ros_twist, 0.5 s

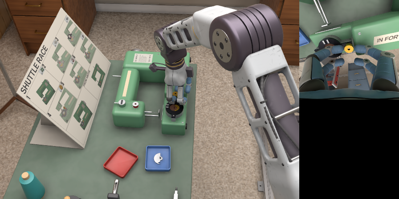R 584 -539 92, -14 2 -99, -19 -98 1, 24, tips 18 -20 130, 18 20 131, -18 20 131, -18 -20 131. Base. Camera 550 275 999, 11 -65 -75, -99 -12 -4

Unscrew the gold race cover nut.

twist: {linear: {x: 0.027, y: 0.027, z: -0.002}, angular: {x: 0.01, y: -0.02, z: -2.06}}
gripper: {position: 0.024}
thumb: {thumb_x: 0.000, thumb_y: 0.000, thumb_z: 0.000}
index: {index_x: 0.000, index_y: 0.000, index_z: 0.000}
middle: {middle_x: 0.000, middle_y: 0.000, middle_z: 0.000}
ring: {ring_x: 0.000, ring_y: 0.000, ring_z: 0.000}
cmd_vel: {linear: {x: 0.000, y: 0.000}, angular: {z: 0.000}}
